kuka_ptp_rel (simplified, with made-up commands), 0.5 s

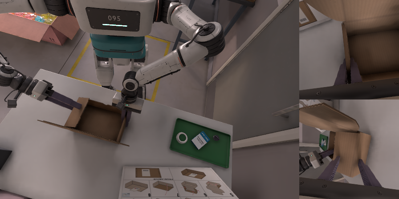R joints 103 77 -117 116 -48 39 28, 434 -180 891, 23 76 -61, -18 -58 -79, 62. L joints 113 16 -127 109 -107 49 84, 494 40 820, 40 -12 -91, -28 -96 0, 9. Torso joints 290. Base. Camera 682 66 1548, -40 13 -91, 5 99 12

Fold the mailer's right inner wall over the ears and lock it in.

R: PTP_REL {A1 13.56, A2 -14.83, A3 -7.44, A4 13.98, A5 -51.27, A6 7.94, A7 60.71}
R: GRIP(53.7)
L: PTP_REL {A1 -0.16, A2 -0.08, A3 -0.06, A4 -0.10, A5 -0.15, A6 -0.04, A7 0.09}
L: GRIP(0.4)
SET_torso({t1 1.1})
